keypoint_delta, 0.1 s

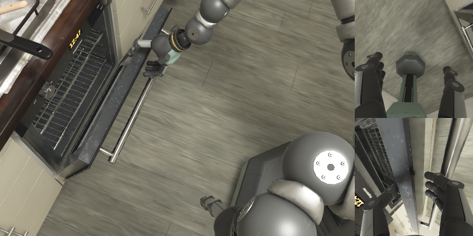R -36 881 579, -66 75 4, 72 64 -27, 55, tips 0 -40 145, 23 31 146, 0 33 147, -23 33 147. L 130 580 33, 0 100 0, -40 0 91, 126, tips 0 76 145, 23 -74 147, 0 -74 147, -23 -74 147. Camera 1578, 8 91 41, 100 -8 0

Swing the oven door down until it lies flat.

R549527483508506495487489504t500503500i500501500m500499500r500499500 L501500499
